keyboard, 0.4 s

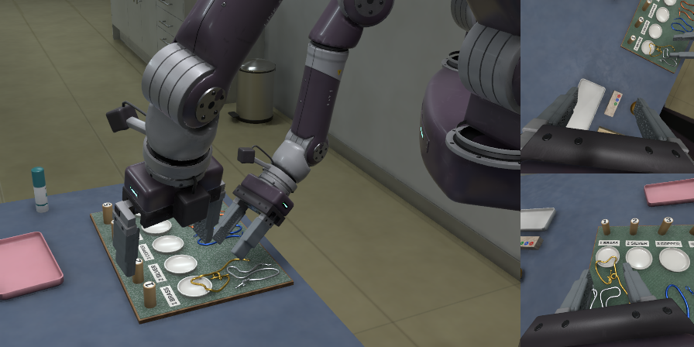R -35 578 940, -59 65 -48, -63 0 77, 52. L -97 392 629, -15 95 28, 78 -6 63, 94. Camera 645, 1 43 90, 100 -3 0

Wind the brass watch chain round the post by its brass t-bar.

R> a2 f10 s3 e2 x39
